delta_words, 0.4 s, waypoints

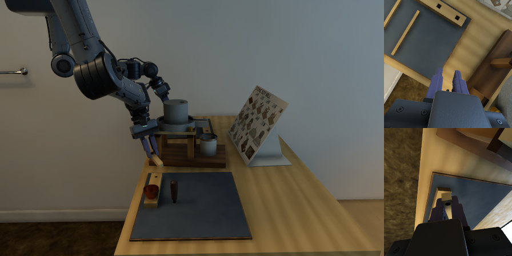R -152 430 978, 29 94 -20, 87 -17 47, 17. L -118 350 1370, 39 91 16, 36 1 -93, 23. Base. Camera 528, 0 32 95, 100 1 0

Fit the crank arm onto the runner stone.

R left 90 up 75 away 74 tipaway 2 ccw 28 tipright 2 close 17 L right 0 B500500500
